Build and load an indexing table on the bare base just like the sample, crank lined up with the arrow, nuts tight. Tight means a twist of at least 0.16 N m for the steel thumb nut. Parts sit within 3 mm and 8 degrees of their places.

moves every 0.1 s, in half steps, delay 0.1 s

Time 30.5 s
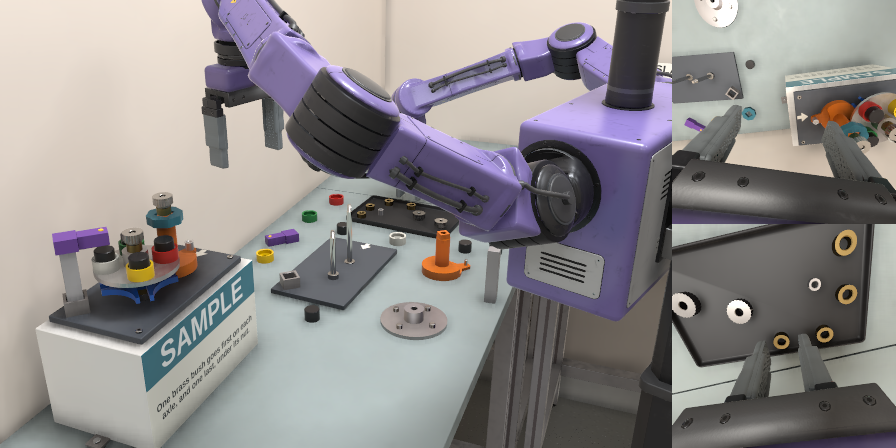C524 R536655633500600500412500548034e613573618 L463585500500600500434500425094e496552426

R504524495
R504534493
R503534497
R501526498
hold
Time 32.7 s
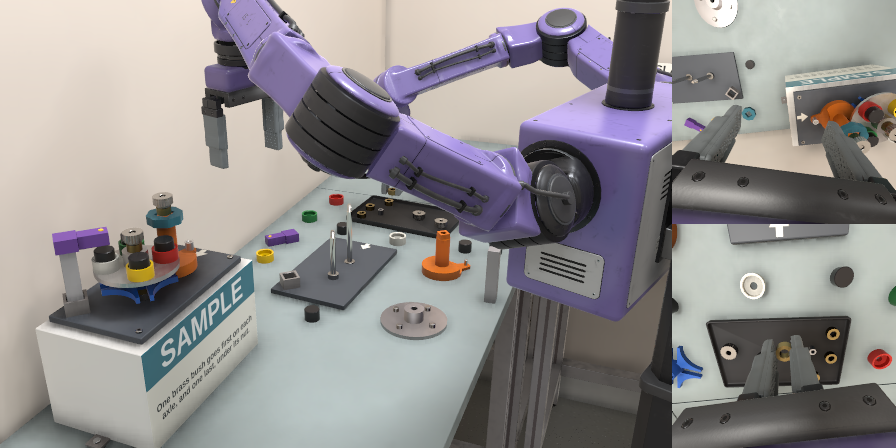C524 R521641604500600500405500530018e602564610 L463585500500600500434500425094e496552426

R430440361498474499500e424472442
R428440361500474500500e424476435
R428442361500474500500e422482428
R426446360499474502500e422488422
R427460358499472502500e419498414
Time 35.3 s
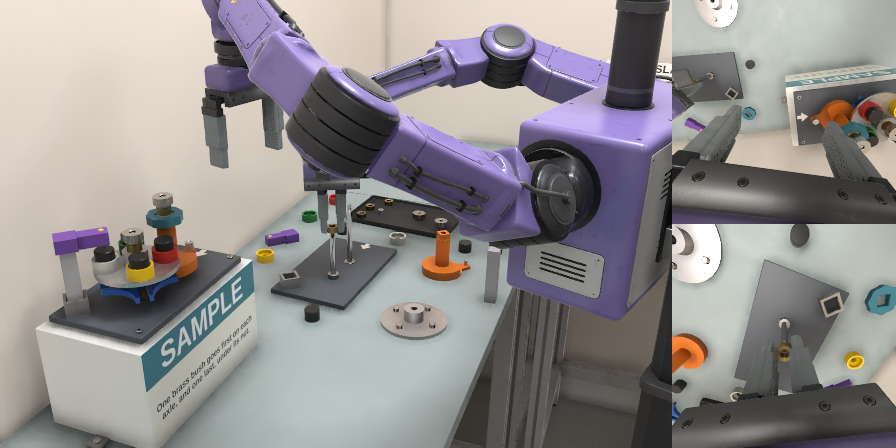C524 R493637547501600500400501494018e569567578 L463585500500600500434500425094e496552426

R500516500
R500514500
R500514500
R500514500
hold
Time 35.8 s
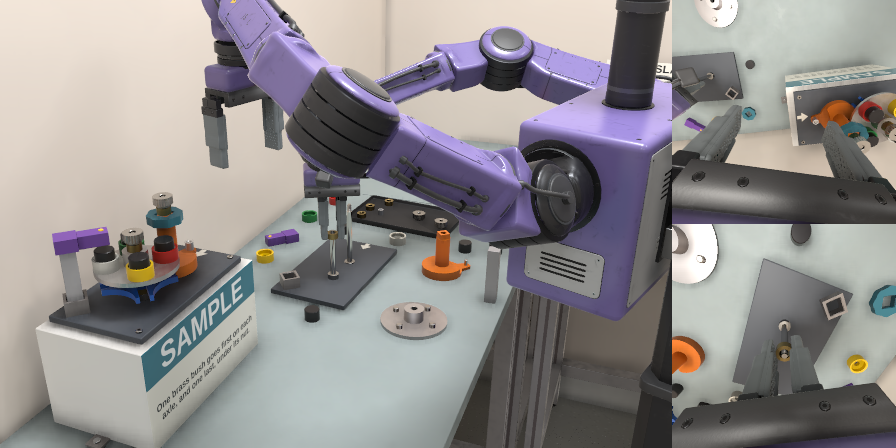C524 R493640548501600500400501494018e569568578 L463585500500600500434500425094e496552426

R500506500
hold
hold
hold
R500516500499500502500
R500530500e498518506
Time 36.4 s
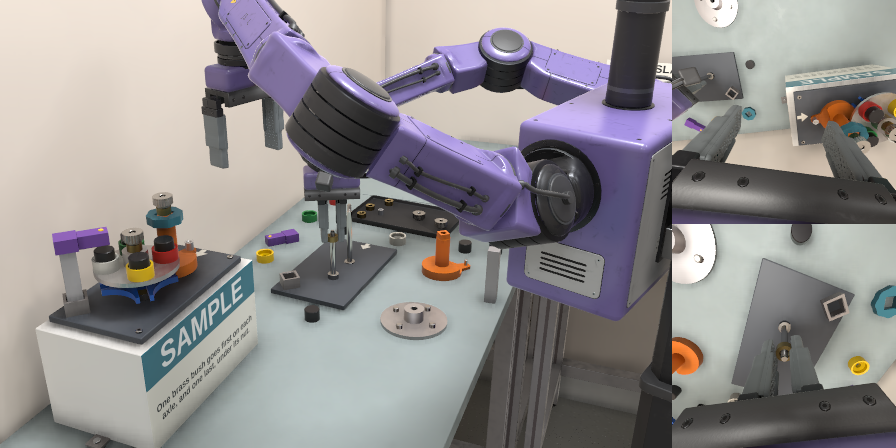C524 R493641548500600500400500494018e569568578 L463585500500600500434500425094e496552426

R500546500e496528507
R500554500
R500556500
R501558498
R501554498
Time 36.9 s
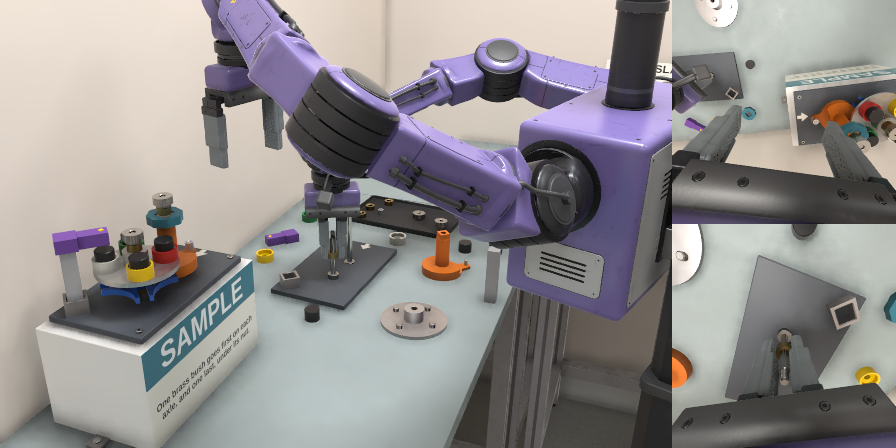C524 R493651548500600500400500494018e568574578 L463585500500600500434500425094e496552426

R500546500
R500532500
L500500500
hold
hold
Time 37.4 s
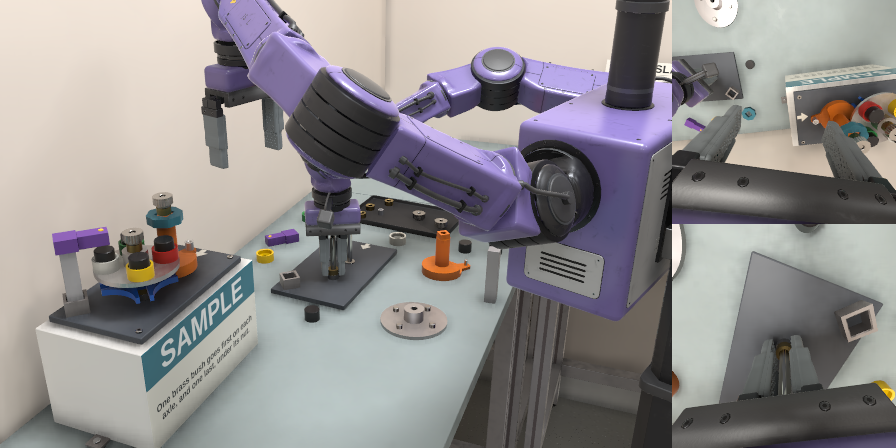C524 R493657548500600500400500494018e567577578 L463585500500600500434500425094e496552426

hold
R500502500500500500510
R500502500500500500508
R500498500
R500482500
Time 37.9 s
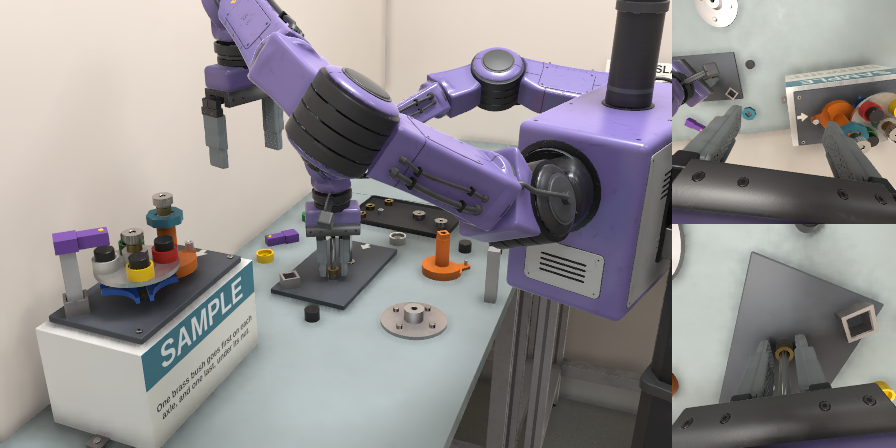C524 R493658547500600500400500494026e567577578 L463585500500600500434500425094e496552426

R500460500e505482504
R500428500e507468504
R502398501e513454506
R504376508498502499500e518442508
R508368520496504499500e525440514
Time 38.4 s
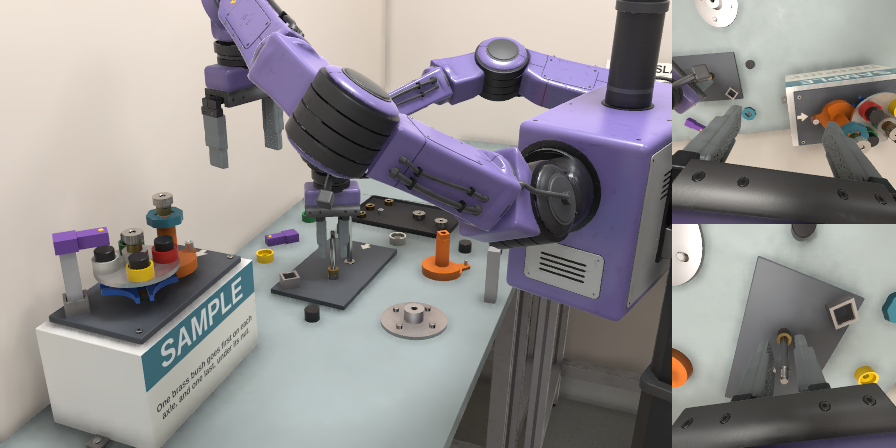C524 R493643548500600500400500494026e569570579 L463585500500600500434500425094e496552426

R521388553492510499500e539446540
R534418589486516498508e553462568
R544456622482522498500e569482592
R551488641477524499500e574502600
R555514646477526501500e580518602
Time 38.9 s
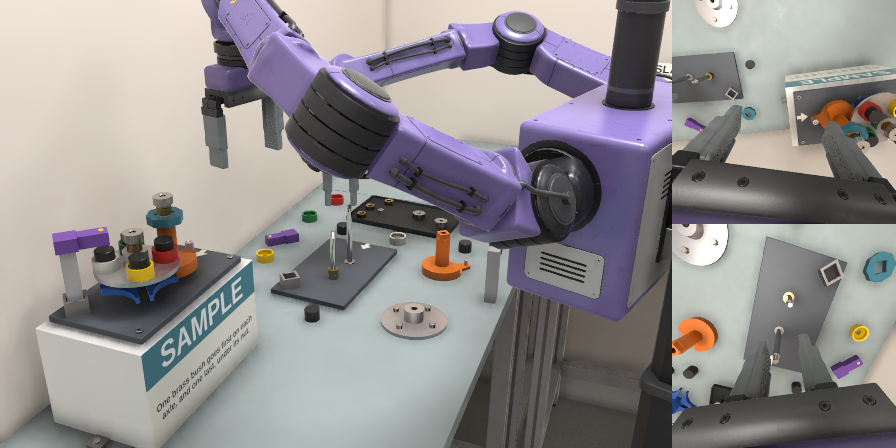C524 R498628564499600491400500504034e579563592 L463585500500600500434500425094e496552426

R555530646477526501500e581530594
R554540644478526503500e579538585
R552544643478526503500e577542574
R551546645478526503500e572546564
R551546645478526503500e567548553
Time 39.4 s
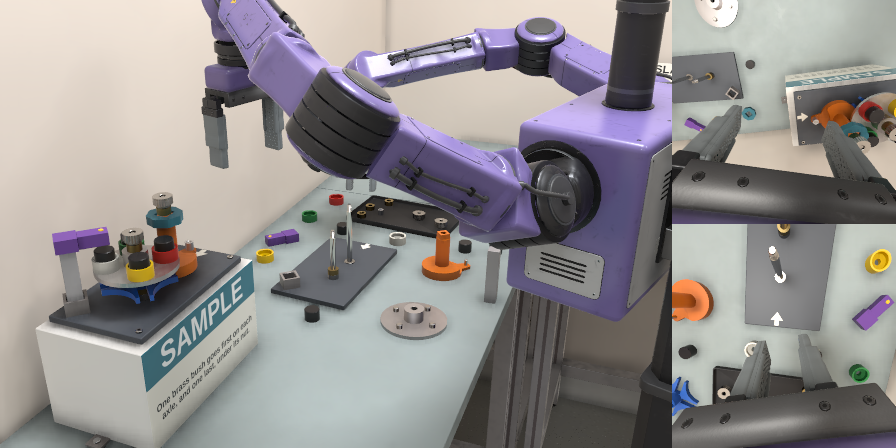C524 R509635593494597476402500522034e595570609 L463585500500600500434500425094e496552426

R551546645479526506500e561548545
R550546643479526506500e553552536
R549546645480526508500e545552530
R548544642480526508500e533554521
R545546633482522509500
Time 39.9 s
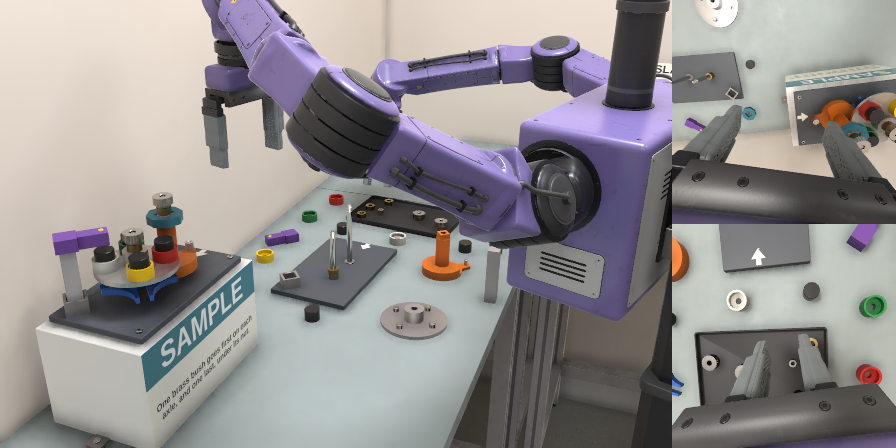C524 R518644622485592463408500539034e605580616 L463585500500600500434500425094e496552426

R540548614485520508500
R529548579490514505500
R517546545
R506532519
hold
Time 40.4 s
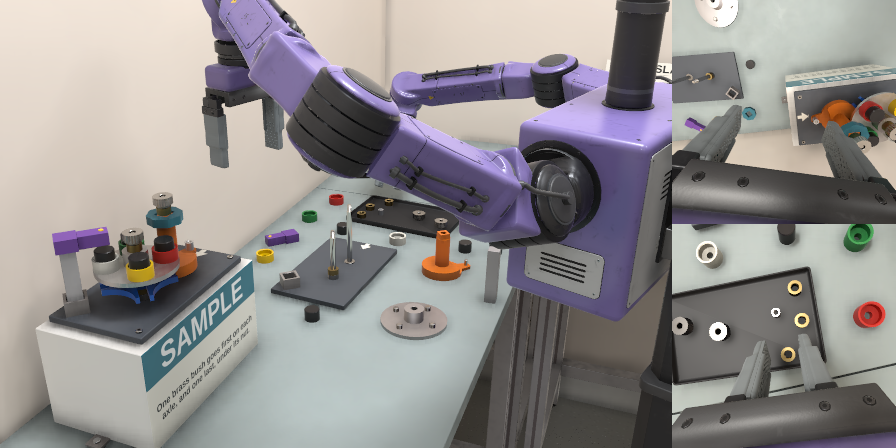C524 R524653638478588458412500547034e605588616 L463585500500600500434500425094e496552426

hold
R500502500
hold
hold
R501514498
R501528498
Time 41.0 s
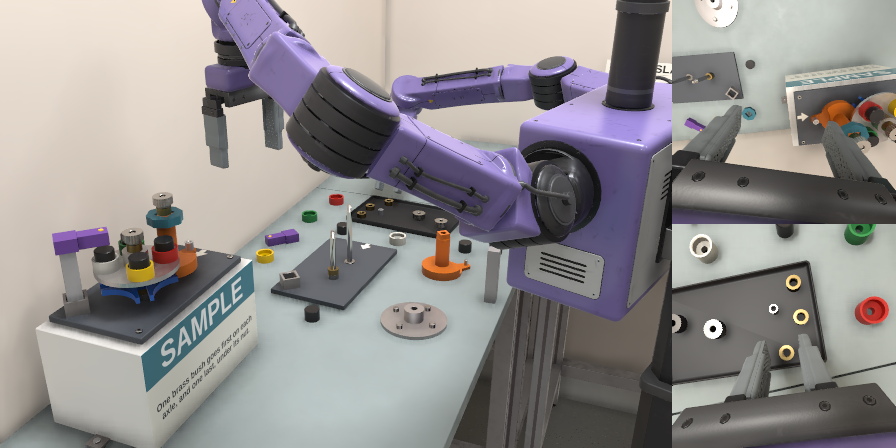C524 R524654638478588459412500548034e605588616 L463585500500600500434500425094e496552426

R501540498
R500538500
R500528500
hold
hold
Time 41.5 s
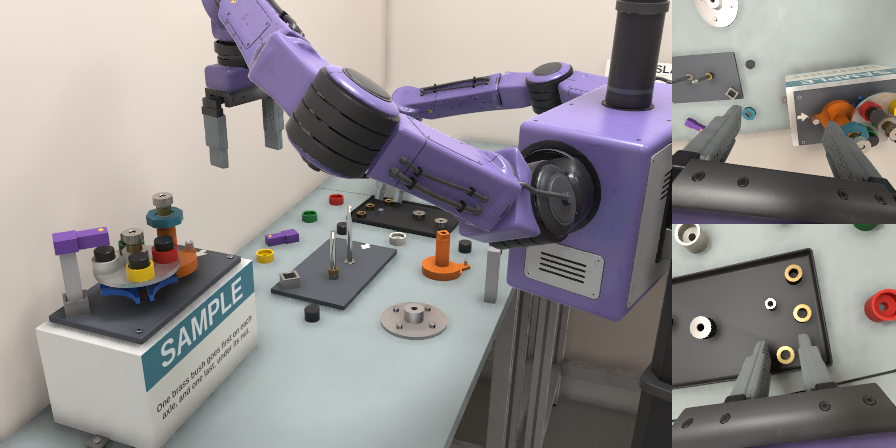C524 R524660638478588458412500548034e604591616 L463585500500600500434500425094e496552426

R500500500502500501475
R500500500
hold
hold
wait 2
R499482497
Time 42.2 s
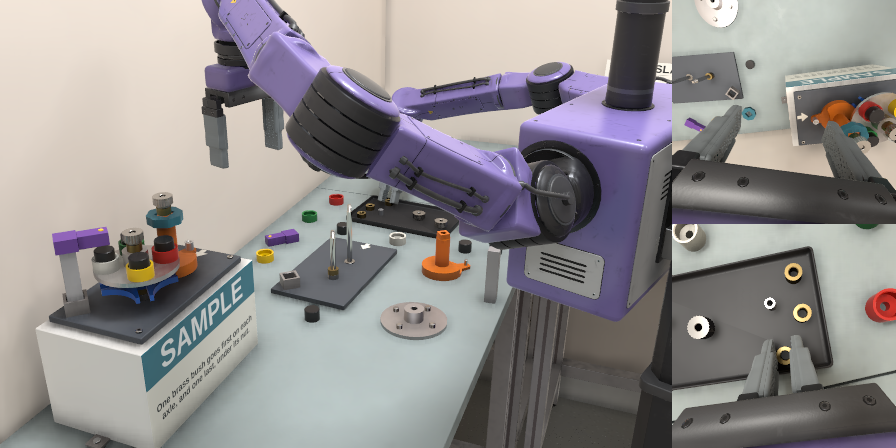C524 R524661638478589459412500548018e604591616 L463585500500600500434500425094e496552426

R496464492
R490442467e520472511
R481430437498498499500
R469426401498496499500
R461430376498494499500
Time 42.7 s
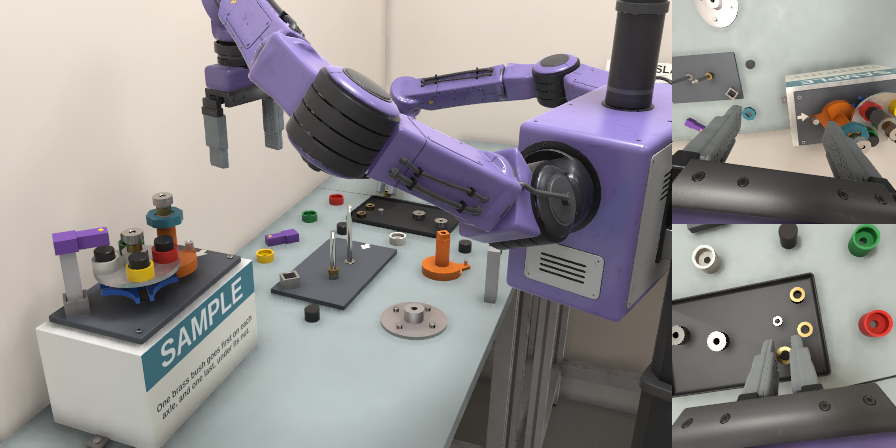C524 R521650630478588459412500547018e607585617 L463585500500600500434500425094e496552426

R455436361498492499500e499456496
R453440354e488460492
R452440352498492499500e482462486
R454440352e470462482
R454438352499492502500
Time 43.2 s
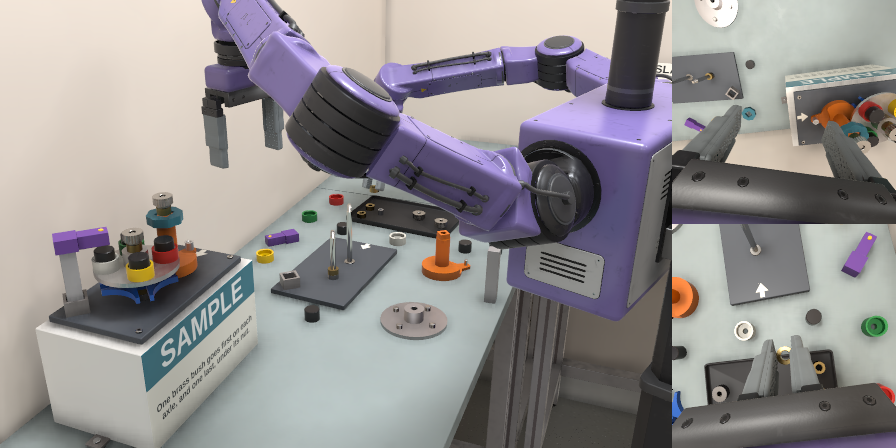C524 R512638602480588458410500543018e605577615 L463585500500600500434500425094e496552426

R454438352499492502500
R454440352e449458464
R454442357498494499500e444464459
R458450371498494499500e447468457
R464460391e452478461
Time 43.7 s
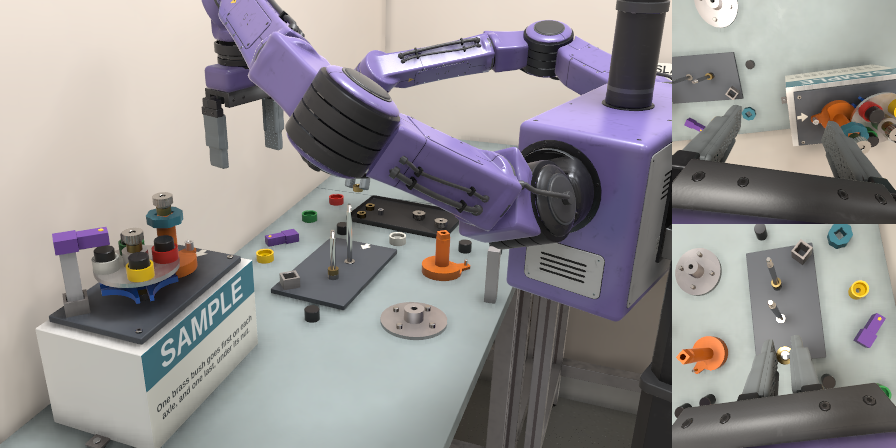C524 R503626573482588456408500539018e595569608 L463585500500600500434500425094e496552426

R475484422499496502500
R486504453
R493512477
hold
hold
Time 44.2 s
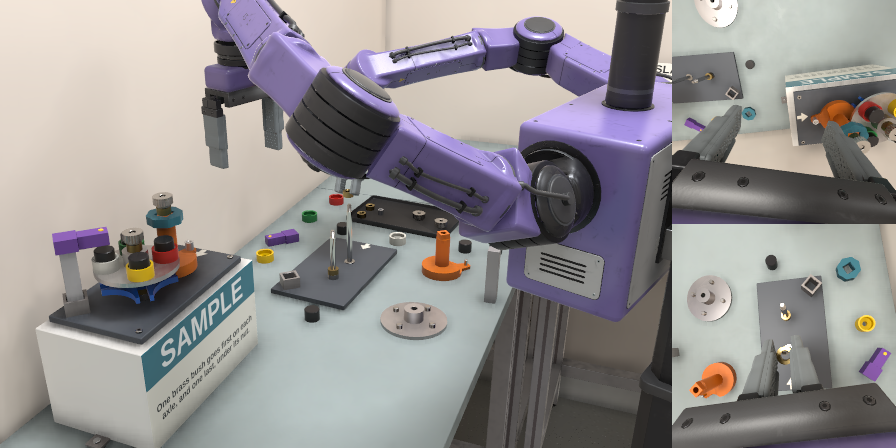C524 R499625563482588456407500537018e590568605 L463585500500600500434500425094e496552426

hold
hold
R502502501
R504504499501500498500
R505508497
R505510497
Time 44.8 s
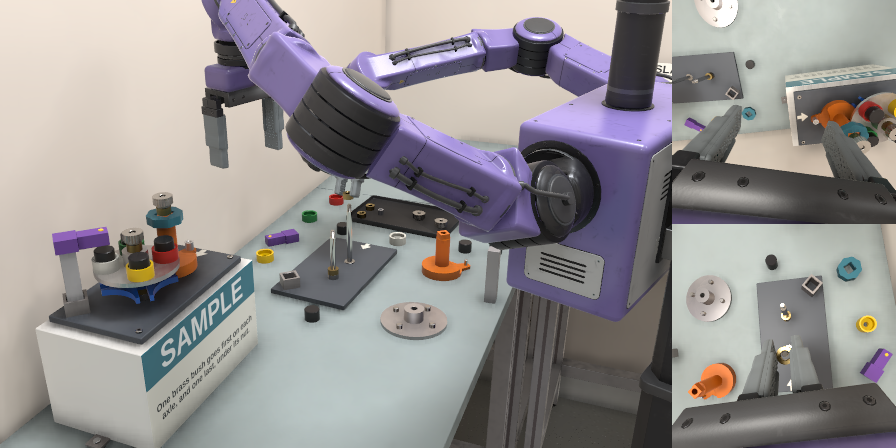C524 R499626562483588456407500537018e590568605 L463585500500600500434500425094e496552426

R503514499
R503514499500498500500
R500516500
R500514500
R500514500
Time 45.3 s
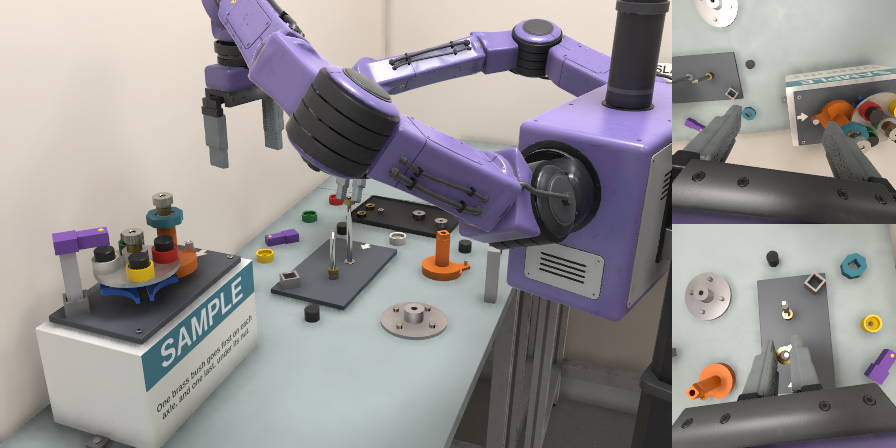C524 R500629562483588456407501537018e590569605 L463585500500600500434500425094e496552426

R500514500
R500514500
R500514500
R500514500
R500514500
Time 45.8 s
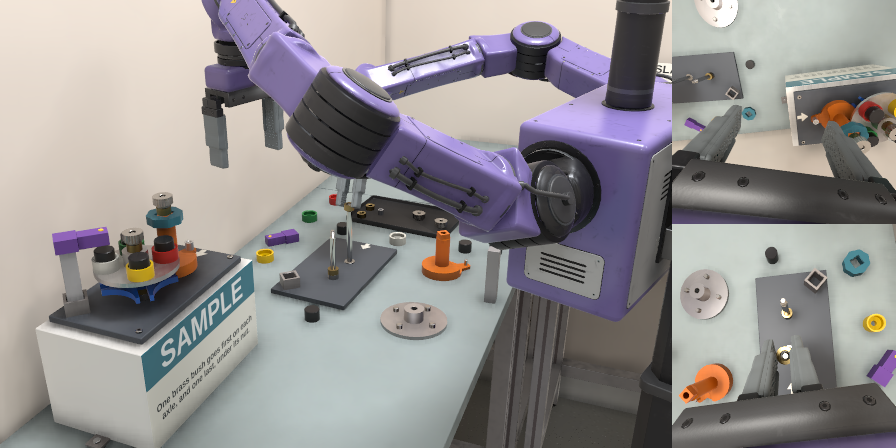C524 R500632562483588456407500536018e590570605 L463585500500600500434500425094e496552426

R500514500
hold
hold
hold
hold
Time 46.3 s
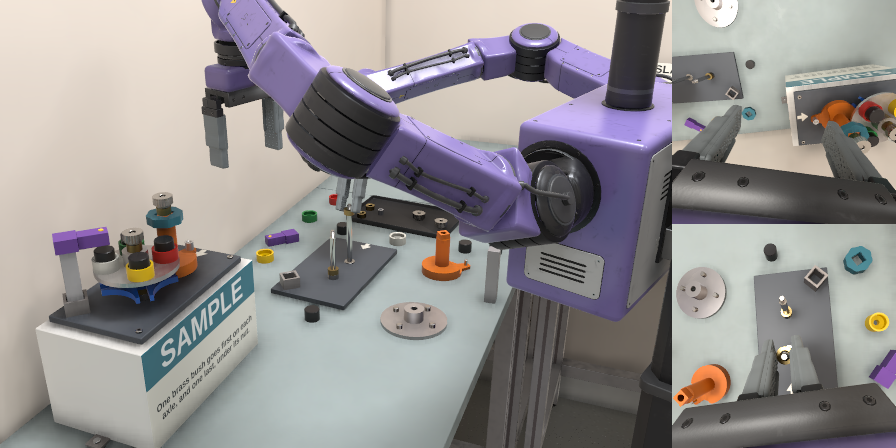C524 R500634562483588456407500536018e589570605 L463585500500600500434500425094e496552426

R502514501e501512504
R500528500e499518504
R500544500e497522503
R501550498502500501500e495524503
R501554498
R501554498
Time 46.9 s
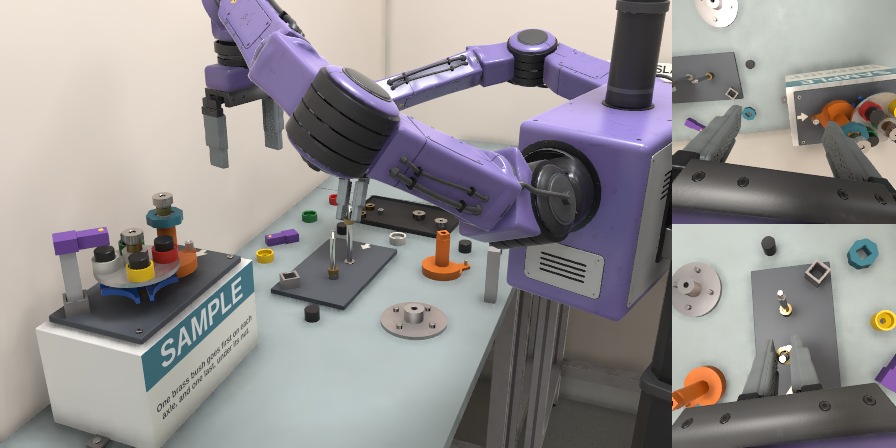C524 R500640562483588456407500536018e589574605 L463585500500600500434500425094e496552426

R500556500
R500556500
R500556500
R500554500e497534501
R500550500e496534501
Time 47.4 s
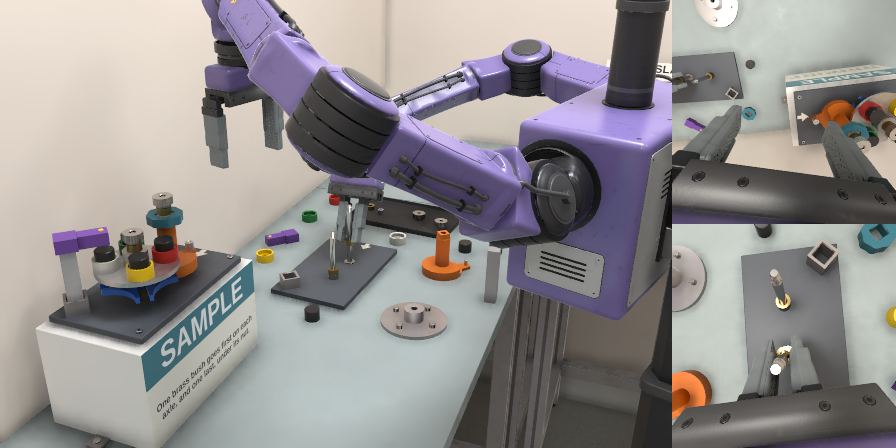C524 R500651562483589457407500536018e587580605 L463585500500600500434500425094e496552426

R500542500500502500500e496524499
R500530500
hold
hold
hold
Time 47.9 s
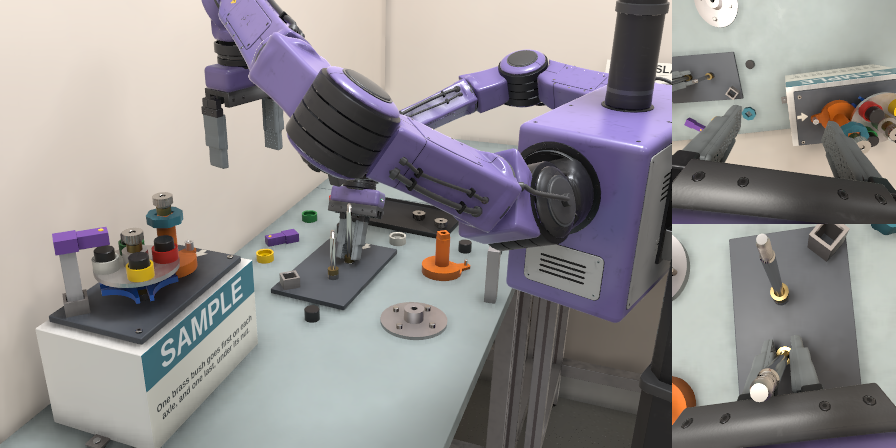C524 R500658562483589457407500537018e587583605 L463585500500600500434500425094e497552426

hold
R500500500500500500510
R500500500500500500508
hold
hold
R500496500
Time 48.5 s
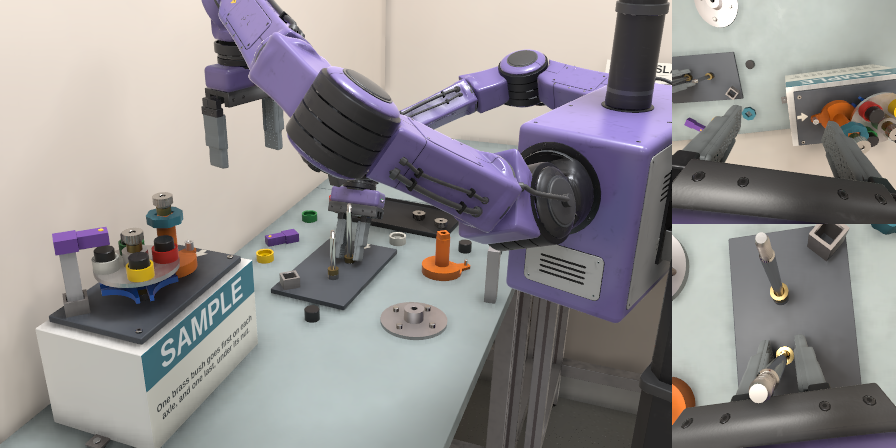C524 R500658562483589457407500537026e587583605 L463585500500600500434500425094e497552426

R502482501
R502460501
R502424501
R500394500e514448502
R501366498e516440501
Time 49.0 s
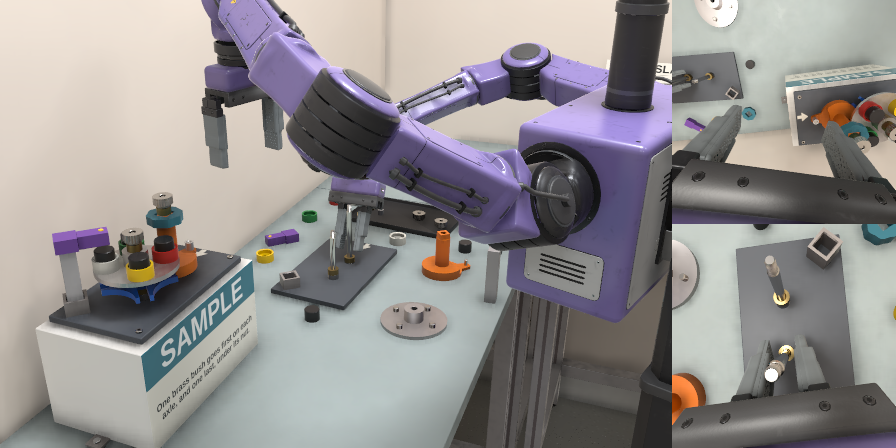C524 R500649562482589457407500537026e588577605 L463585500500600500434500425094e497552426

R507356498500498500500e519436500
R528376497507488498500e523434499
R559408494516474495500e527438500
R598456490530458491500e537442504
R632496489541444490514e546448509
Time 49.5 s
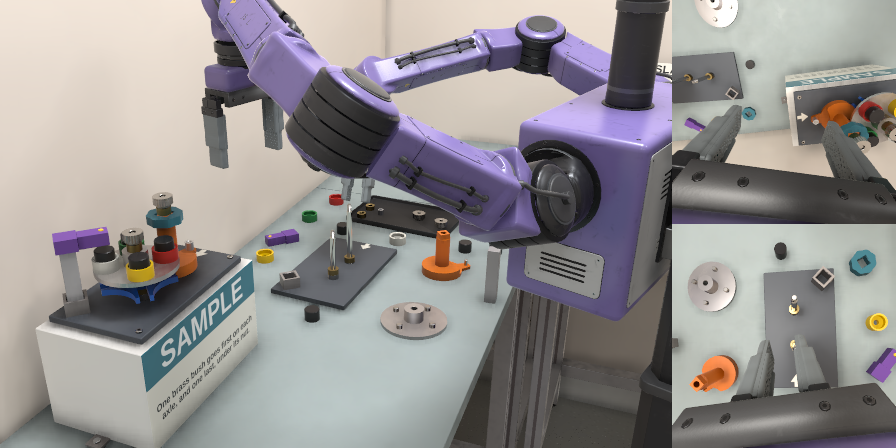C524 R507626561488592462404499527026e593565606 L463585500500600500434500425094e496552426

R656522488549434493500e555452512
R664534488550430495500e559456513
R655538490549432499500e556460510
R636542490544440502500e546470507
R597544492531456502500e528486505
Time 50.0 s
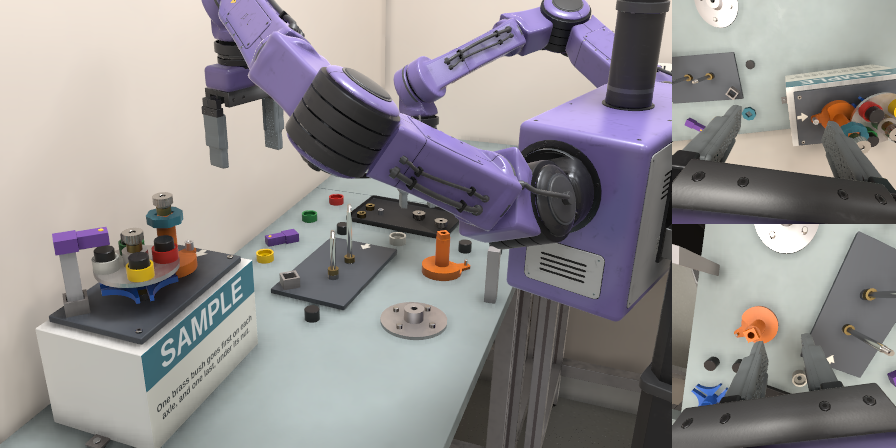C524 R537632559500600492401498483040e605556608 L463585500500600500434500425094e496552426

R558544496519472500500e509500505
R526534498
hold
hold
R503502499500500500500
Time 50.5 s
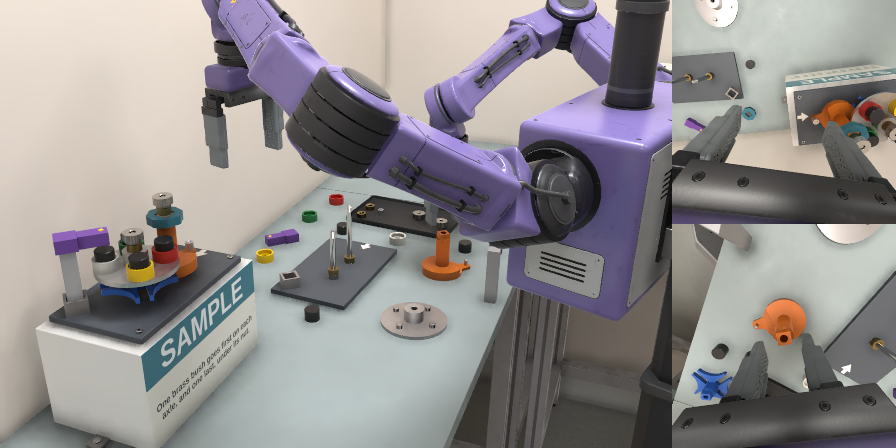C524 R544638559500600500404500471040e605556609 L463585500500600500434500425094e496552426

hold
hold
R500516500
R500532500500502500500
R500550500
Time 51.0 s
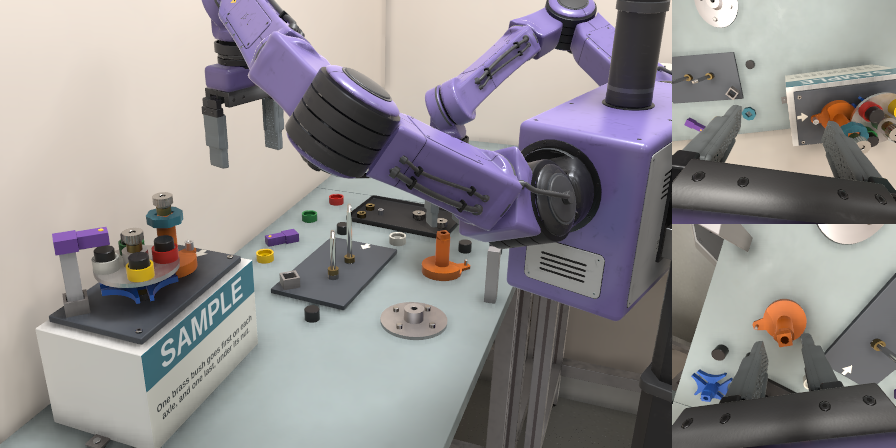C524 R544640558500600500404500471040e605557609 L463585500500600500434500425094e496552426

R500560500e482528505
R500558500e482532505
R500550500e485528506
R500534500
hold
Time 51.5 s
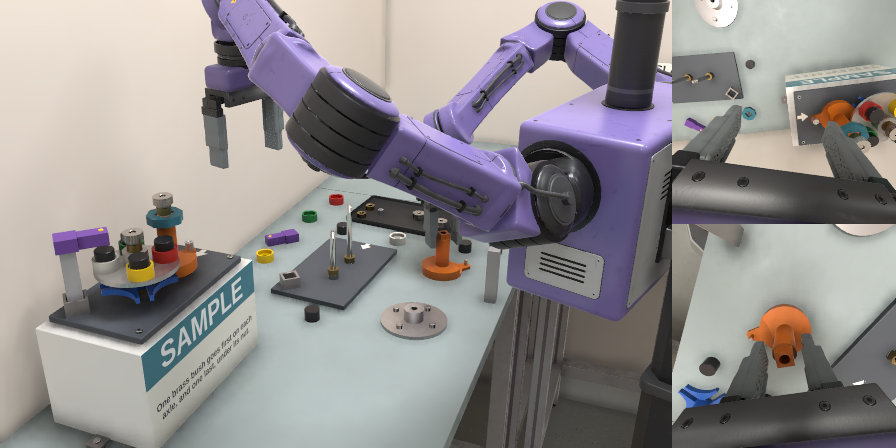C524 R544650558500600500404500472040e602562610 L463585500500600500434500425094e496552426

hold
R502502501500500500475
R502500501
hold
hold
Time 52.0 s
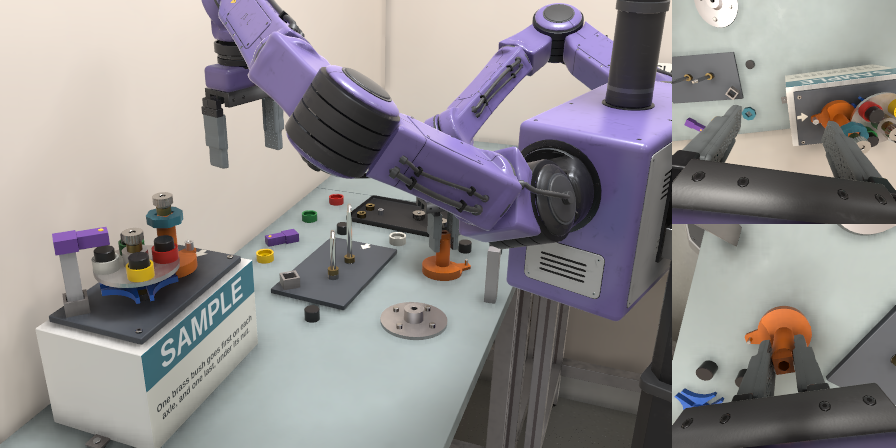C524 R544651558500600500404500472025e601562610 L463585500500600500434500425094e496552426

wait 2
R498482499
R494462500500496500500
R476434503500488500500e508476494
R458410505500476500500e501476490
R434392510502464501500e490478484
R417382511500454500500e476478475
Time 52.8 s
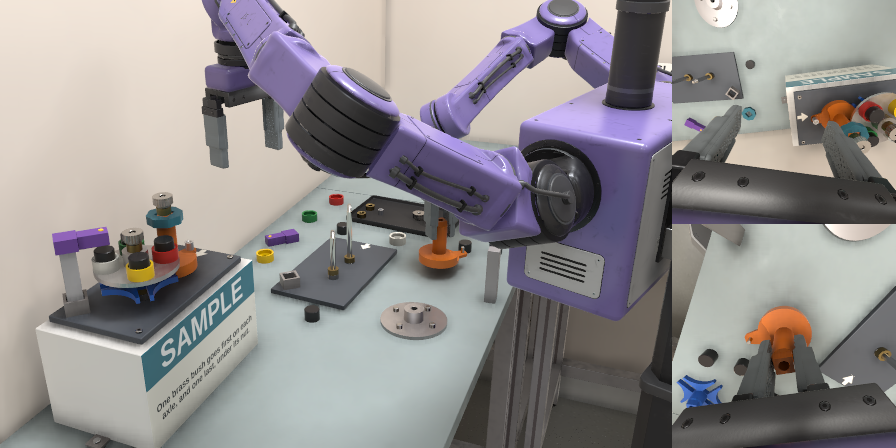C524 R540641559500600500406500465025e602558608 L463585500500600500434500425094e496552426

R403378512500448500500e464482469
R397380513500444500500e452486461
R384396514499436502500e435500455
R375416516501430503500e422516449
R375446516501430503500e415530445
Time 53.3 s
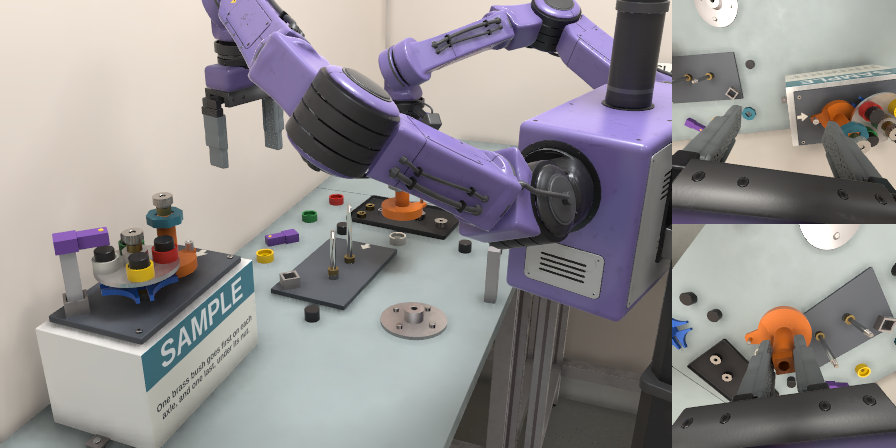C524 R520618562500600500426500432025e591557600 L463585500500600500434500425094e496552426

R386472515502438501500e419538444
R417500511502454501500
R449516507499472502500
R476520503
hold
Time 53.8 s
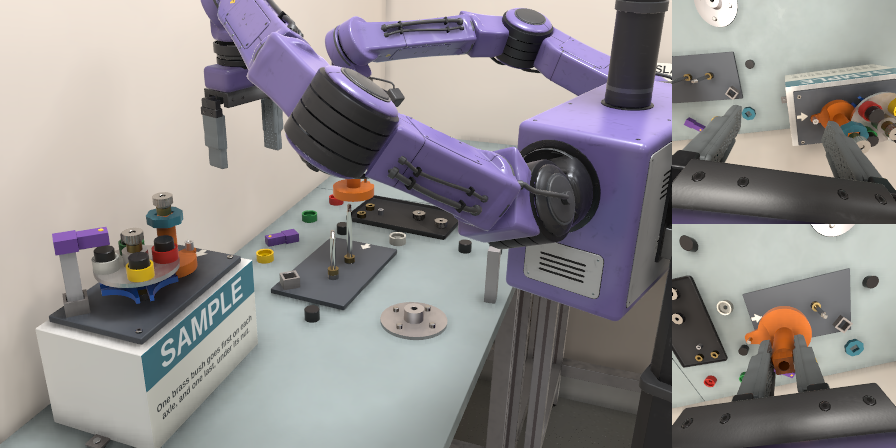C524 R501614564500600500454500411025e580563593 L463585500500600500434500425094e496552426

hold
R500502500502500501500
R500500500
hold
R502502501
